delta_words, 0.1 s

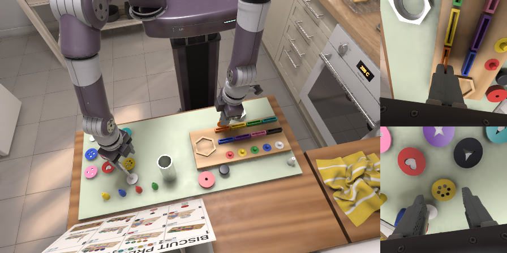R -267 709 319, 0 100 0, 45 0 89, 58. L 79 677 439, -14 99 -3, 19 0 -98, 2. Base. Camera 776, -5 85 53, 100 6 0

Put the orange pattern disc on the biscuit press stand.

R down 15 L left 1 down 11 tipaway 0 close 2 B500500500
